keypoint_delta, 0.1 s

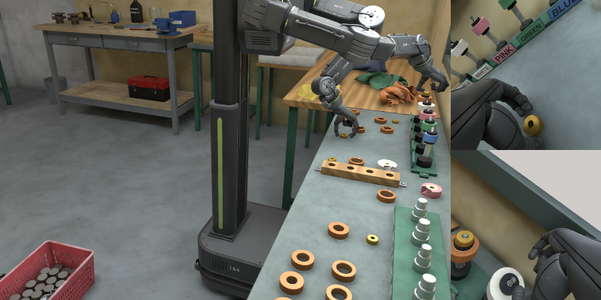R 742 400 1309, 6 98 20, 97 -1 -23, 26, tips 13 13 91, 13 66 92, 5 37 62, -9 34 56, -18 33 49. L 443 549 1279, -1 100 0, -99 -1 15, 38, tips 13 -14 104, 20 -65 105, 5 -65 105, -8 -34 55, -18 -33 50. Base. Camera 563, 0 43 90, 100 0 0

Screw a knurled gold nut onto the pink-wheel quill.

R500500500496500501504500499i500500500m500500500r500500499l500500501 L499501499495499500504499499t500500500i500501500m500500500r500500501l500501500 B500500500
